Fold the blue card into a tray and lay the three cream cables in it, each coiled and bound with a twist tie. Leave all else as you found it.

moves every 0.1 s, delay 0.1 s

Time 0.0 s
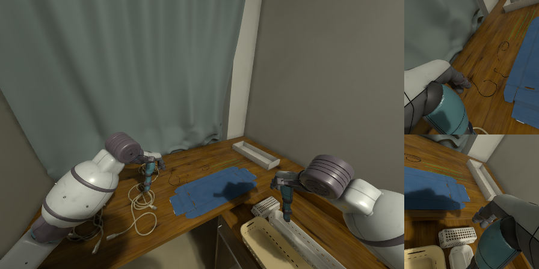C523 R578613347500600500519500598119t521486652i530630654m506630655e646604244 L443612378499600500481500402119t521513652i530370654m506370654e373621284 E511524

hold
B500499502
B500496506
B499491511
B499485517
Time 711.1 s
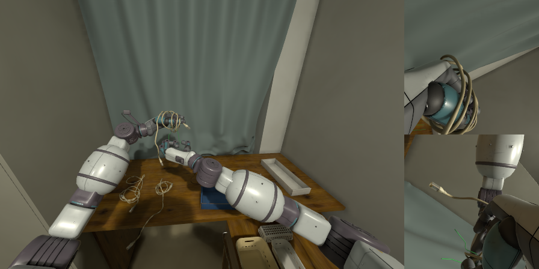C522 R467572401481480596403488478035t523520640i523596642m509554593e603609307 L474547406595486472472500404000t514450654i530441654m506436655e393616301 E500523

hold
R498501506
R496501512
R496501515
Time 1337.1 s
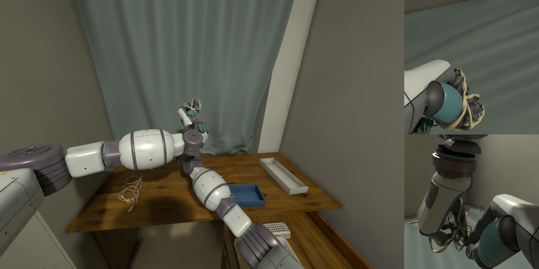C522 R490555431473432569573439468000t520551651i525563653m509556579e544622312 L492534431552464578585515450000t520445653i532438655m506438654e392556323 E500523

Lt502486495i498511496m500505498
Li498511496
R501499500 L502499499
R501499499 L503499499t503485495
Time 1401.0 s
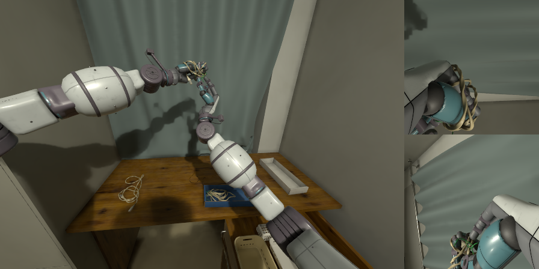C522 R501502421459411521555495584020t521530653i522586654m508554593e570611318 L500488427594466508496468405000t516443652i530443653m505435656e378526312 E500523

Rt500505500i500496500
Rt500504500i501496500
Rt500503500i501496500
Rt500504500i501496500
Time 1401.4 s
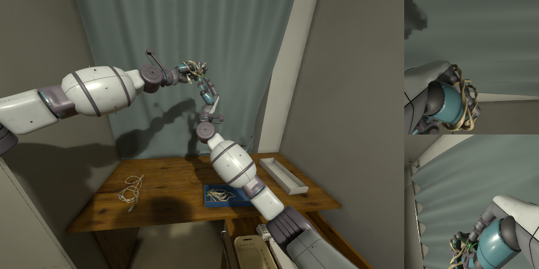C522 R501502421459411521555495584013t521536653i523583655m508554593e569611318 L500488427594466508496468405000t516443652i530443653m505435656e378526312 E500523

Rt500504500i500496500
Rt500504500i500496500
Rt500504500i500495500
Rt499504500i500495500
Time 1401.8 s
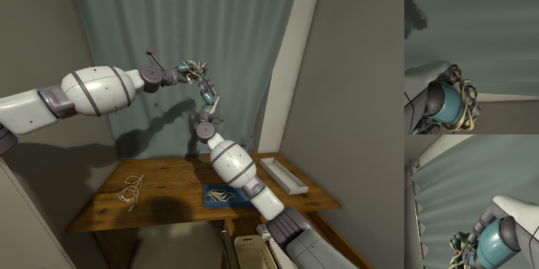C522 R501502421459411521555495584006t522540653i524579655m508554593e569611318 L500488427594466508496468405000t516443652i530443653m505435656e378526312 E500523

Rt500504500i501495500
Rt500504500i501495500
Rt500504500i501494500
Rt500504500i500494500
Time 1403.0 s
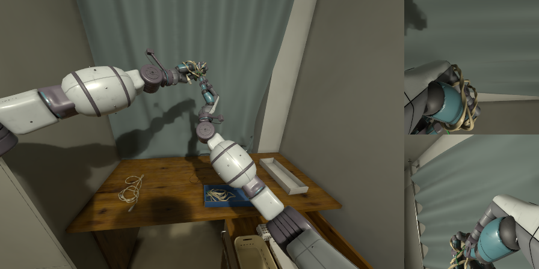C522 R501502421459411521555495584000t521549654i526563655m508555592e570611318 L500488427594466508496468405000t516443652i530443653m505435656e378526312 E500523

Ri505471486m500500496
R500499500m500500496
Rm500500496
R500499501t506534486i506470485m500500496
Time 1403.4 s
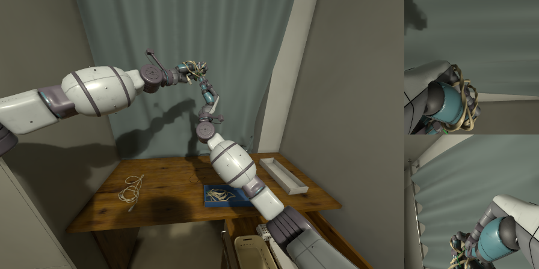C522 R501502421459411521555495584000t519551654i526563655m509554587e570611318 L500488427594466508496468405000t516443652i530443653m505435656e378526312 E500523

Rm500500496
R500499502m500500496e504496501
R501499502m500500496e504496501
R501498502m500501497
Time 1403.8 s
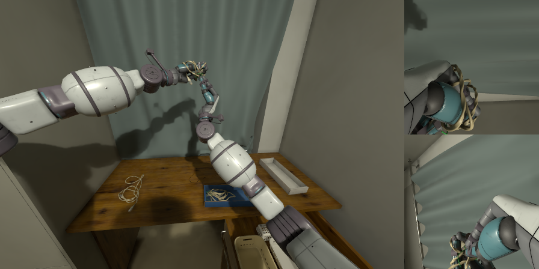C522 R501502422459411521555495584000t519552654i525564655m509554582e570610318 L500488427594466508496468405000t516443652i530443653m505435656e378526312 E500523

hold
Rm500502499
hold
R500500500
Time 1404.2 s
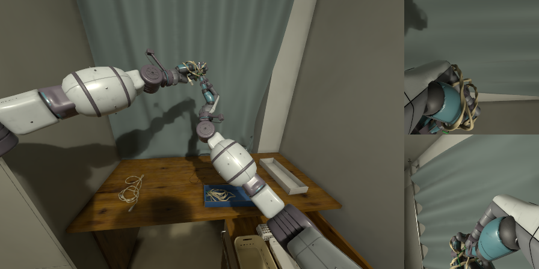C522 R501502422459411521555495584000t519552654i525564655m509555579e570610319 L500488427594466508496468405000t516443652i530443653m505435656e378526312 E500523

hold
hold
hold
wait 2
R500499500503506496500 L501498500
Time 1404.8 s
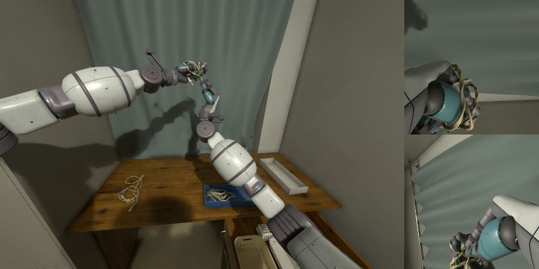C522 R501502422459411521555495584000t519552654i525564655m509556579e570610319 L500488427594466508496468405000t516443652i530443653m505435656e378526312 E500523

R501498499507512493500 L501496499
R502497499508515491500 L502495499500501500500
R501498499508515491500 L502496499
R501497499509515491500 L502497500500501499500
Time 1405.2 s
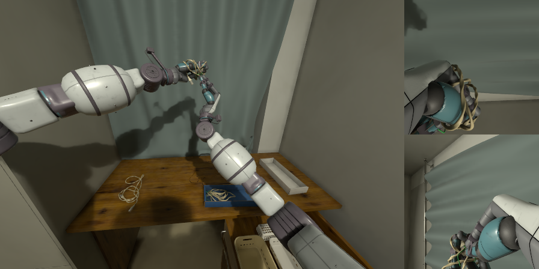C522 R501501422454414521565484574000t519552654i525564655m509556579e571608320 L500487427594466507496468405000t516443652i530443653m505435656e378526312 E500523

R501497499509515491500 L501495499
R501497498508515491500 L501496500500501500500
R501498498508515492500e506489504 L502494499500501500500
R501496498508515492500 L502495499
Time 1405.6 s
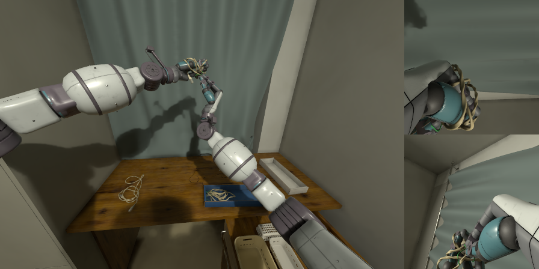C522 R501501422448417522575468558000t519552654i525564655m509556579e572604321 L501485427594465506494468405000t516443652i530443653m505435656e379526313 E500523

R501496499508515491500 L502495499
R501497498507515491500 L502496499500501500500
R501497498507515491500 L502496499
R501495498507516491500 L501495500500501499500
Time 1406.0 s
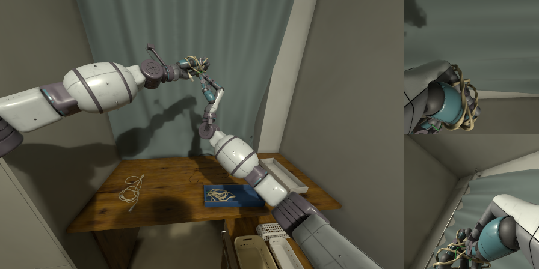C522 R501500421443422525580453536000t519552654i525564655m509556579e575600323 L501484426594465505494468406000t516443652i530443653m505435656e380526313 E500523

R501495498507516492500 L501495499
R501496498507516492500 L502496499500501500500
R501496498506516492500e507492502 L502495499
R502495497506516493500e508492502 L502495499500501500500
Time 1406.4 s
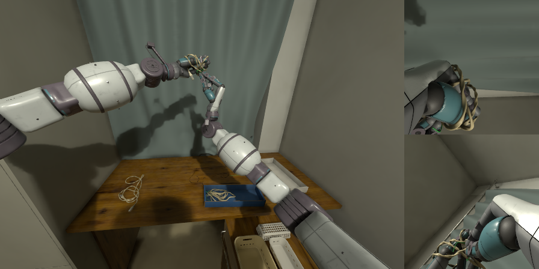C522 R502498420440427532579439509000t519552654i525564655m509556579e576598324 L502481426593465504492468406000t516443652i530443653m505435656e380526314 E500523

R502496498507516493500 L502495499
R501496498507517493500 L501495499500501499500
R501495498507517493500 L501495500
R500495498506516493500 L501496500
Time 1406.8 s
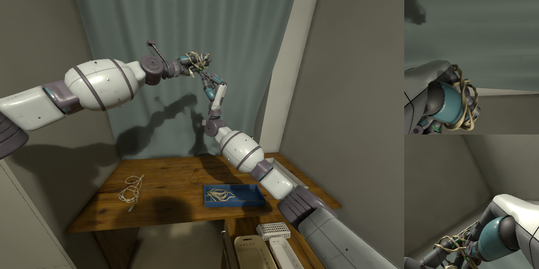C522 R503496420441429540572432484000t519552654i525564655m509556579e579595324 L503479425593464503491468406000t516443652i530443653m505435656e381526315 E500523

R501495498506516493500 L501495499500501500500
R501495498507517493500 L502495499
R501495498507517493500 L502496499
R501495498507517494500 L502495499500501499500
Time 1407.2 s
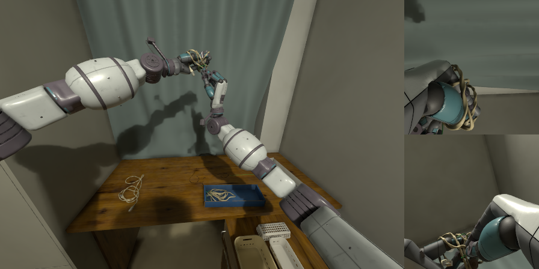C522 R503494419445431547558428462000t519552654i525564655m509556579e580593325 L503477425593464502489468406000t516443652i530443653m505435656e382526315 E500523

R501495498506517494500e508493500 L501495499
R501496499506516493500e509493500 L501496500
R501495498507516493500e508494500 L502495499500501500500
R500497498507517493500e507496500 L503496499
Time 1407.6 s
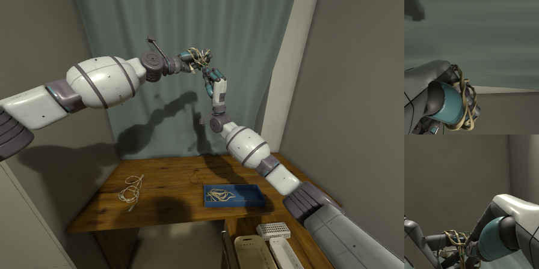C522 R504492419451431554539428443000t519552654i525564655m509556579e583591325 L504475425593463501488468406000t516443652i530443653m505435656e383526315 E500523

R500497498506517493500 L502497500
R501496499506516493500 L501496500
R501498499506516493500 L501498500
R501499499506517493500 L501499500
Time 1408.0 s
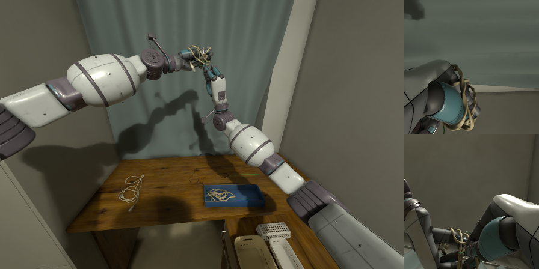C522 R504490418458430559516431429000t519552654i525564655m509556579e586590324 L505474425593463500487468406000t516443652i530443653m505435656e384525316 E500523

R500500499506517493500 L501500500
R500501500507517493500 L501501500499501500500
R500502500507516493500 L502502501
R501502500506516493500 L501502501499500500500
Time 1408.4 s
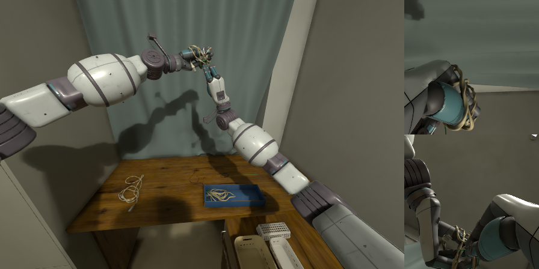C522 R504490418466429561494436423000t519552654i525564655m509556579e588589324 L505474425593463500487468406000t516443652i530443653m505435656e384525316 E500523

R501502500506517493500e511498496 L502502501
R501502500506517493500
R500502499506516492500 L502501500
R500503500506516492500 L501502501499500500500
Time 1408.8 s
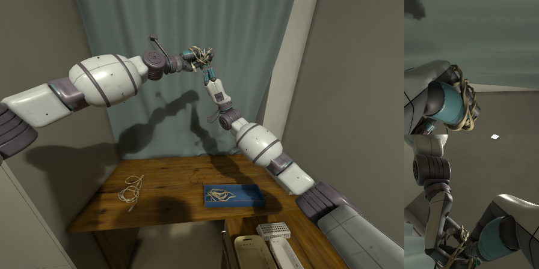C522 R505491418475426562466447422000t519552654i525564655m509556579e592589322 L506475425593463500487467407000t516443652i530443653m505435656e385525316 E500523

R500502501505516493500 L501502501
R500501501503510496500
L500501500
hold
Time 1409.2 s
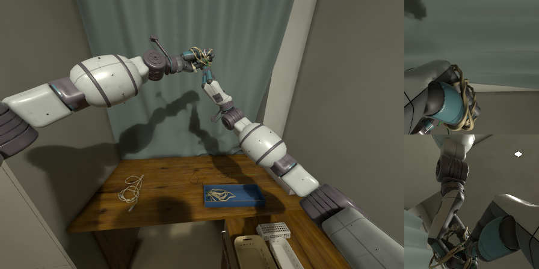C522 R505492418481423561446456428000t519552654i525564655m509556579e594590321 L507475425593463500487466407000t516443652i530443653m505435656e385525317 E500523

hold
hold
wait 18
R501502499
R502504498
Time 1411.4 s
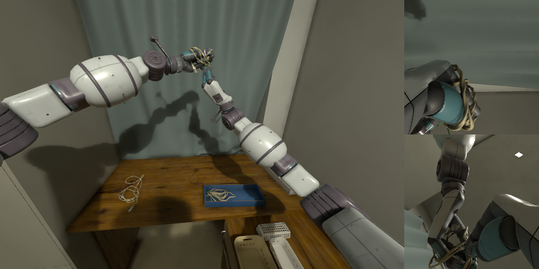C522 R505492418480423561446456428000t519552654i525564655m509556579e594590321 L506475425593463500487466407000t516443652i530443653m505435656e385525317 E500523

R502505498
R502504498
hold
hold
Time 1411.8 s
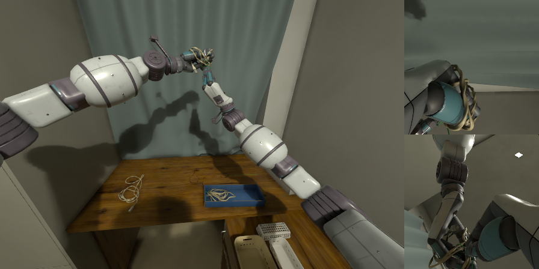C522 R506494418480423561446456428000t519552654i525564655m509556579e595591320 L507475425593463500487466407000t516443652i530443653m505435656e385525317 E500523

hold
hold
hold
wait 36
R502507497500499501500t506532486i506469485
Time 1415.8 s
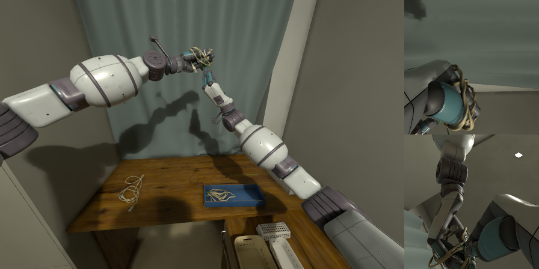C522 R506494418480423561446456428000t519552654i525564655m509556579e595591320 L506475425593463500487466407000t516443652i530443653m505435656e385525317 E500523

R504512495499496502500t505520491i504481491m500499503
R503512496496491504500t503497498i499505500m500498509 L500502500500499500500
R501506498495486506500t502482499i498514499m500500510 L499502500
R499504499494484507500t502480500i498520500m500498510 L498503500
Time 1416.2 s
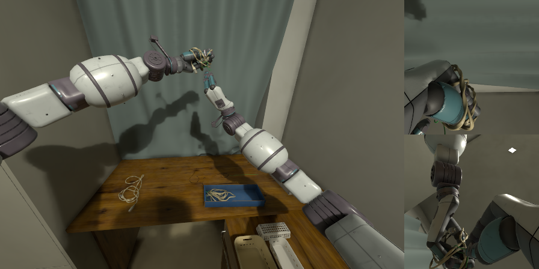C522 R507498416478425562454452425000t520550653i525566655m509554584e596594319 L506476425593463501488466407000t516443652i530443653m505435656e384525316 E500523

R498504500494483508500i498516500m500500507e493501502 L497504501
R498504500494484509500 L498504501
R499503500494484509500t500498500 L499503500500499500500
R499503500494484509500 L500503500
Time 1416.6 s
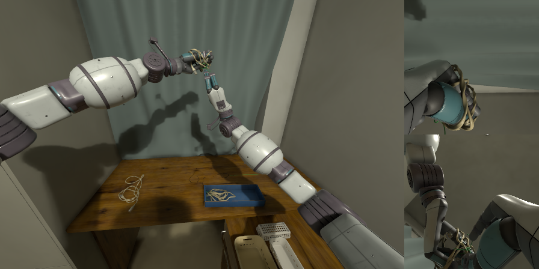C522 R506499416472427563479441422017t521532653i523584655m509554593e593595320 L506477426593463501488466407000t516443652i530443653m505435656e384526316 E500523

R499502500494484509500 L499502500
R499503500494484509500 L499502500500500501500
R499504501494484509500 L498503500
R499503502494484509500 L499503500
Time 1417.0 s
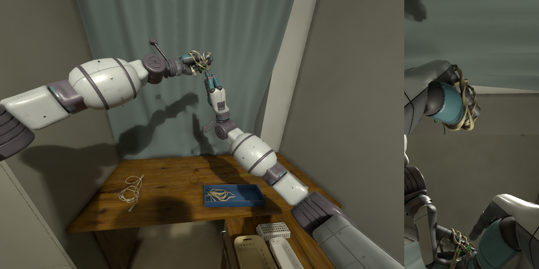C522 R506501416466429562505433426017t521532653i523584655m509554593e588598320 L505478426593464502489466407000t516443652i530443653m505435656e383526316 E500523

R498503501494484509500e489504502 L499503500500499500500
R498503501494484510500 L499503500
R499503501495485510500 L499502500
R498503501495485510500 L499504500
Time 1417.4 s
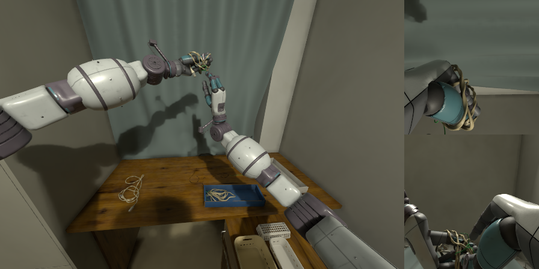C522 R505502416461429559531430436017t521532653i523584655m509554593e584600321 L505480426593464503490466407000t516443652i530443653m505435656e382526315 E500523

R498503501495484510500 L498503501
R498504502495484511500 L498503501501499500500
R499504502495485511500 L499503501
R498503501495485511500e487506500 L499503500
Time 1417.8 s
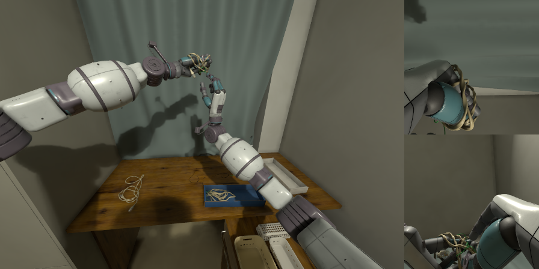C522 R504503417458427554555432452017t521532653i523584655m509554593e578603321 L504481426593464503490467406000t516443652i530443653m505435656e382527315 E500523

R498502501495485511500 L499502500
R497503501495485511500 L499502500500500501500
R498504501496485511500 L498503500500499501500
R497504501496485512500 L498503500
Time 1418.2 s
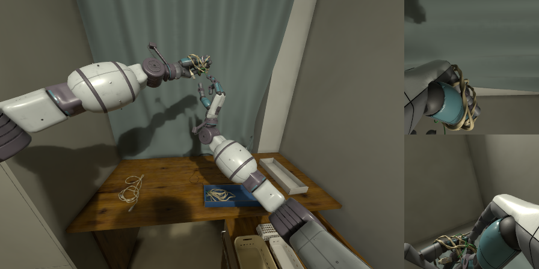C522 R503504417458425550574439471017t521532653i523584655m509554593e572605321 L504482426593464504491467406000t516443652i530443653m505435656e382527315 E500523

R497503501496485512500 L499503500
R497503501496485512500 L499503500
R497503502497485512500 L499502500
R496504501497485512500 L499502500
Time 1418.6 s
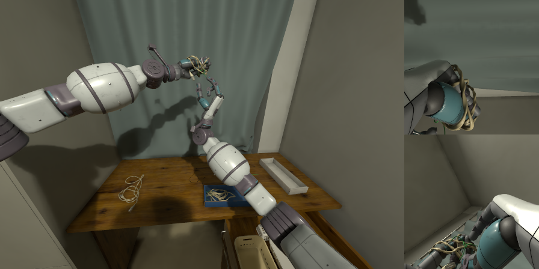C522 R503506417460420545587452492017t521532653i523584655m509554593e565609320 L503483426593464504492467406000t516443652i530443653m505435656e381527314 E500523

R496504501497486512500e485505498 L499503500500499500500
R497503501497486512500e486505498 L499503500
R497502501497486513500 L499502500
R496503501497485513500 L499503501
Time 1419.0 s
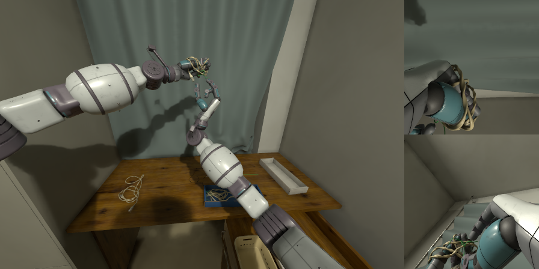C522 R501507418465416541593466510017t521532653i523584655m509554593e559611319 L503484426593464505492467406000t516443652i530443653m505435656e380527314 E500523

R495504501498485513500 L499503501
R496503501498486513500 L498502500
R496503501498486513500 L499502500501499501500
R495503501499486513500e484503498 L499502500
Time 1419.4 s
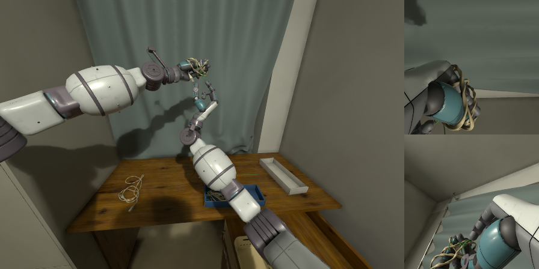C522 R500508418473411537594484532017t521532653i523584655m509554593e551614318 L502485426593464505492467406000t516443652i530443653m505435656e380528314 E500523

R495503500499487514500e484502498 L499502500
R496503500499487514500e488500499
R495502501499486514500e495496502 L499503501
R495502501499487514500e495495502 L499502500
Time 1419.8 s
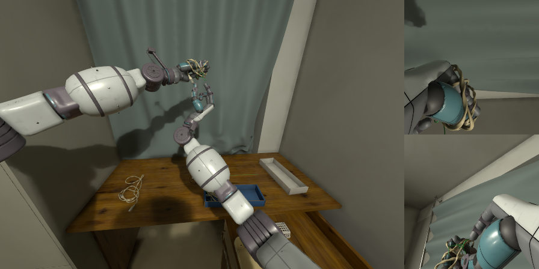C522 R499509418485407533585505552017t521532653i523584655m509554593e545615317 L502486427594465506494468406000t516443652i530443653m505435656e379528314 E500523

R495503501499487514500e497495503 L499503500
R495502500500487514500e498494504 L499502500500499500500
R495501500501487514500e501491506 L499502500
R495502500500487515500e500491505 L499502500
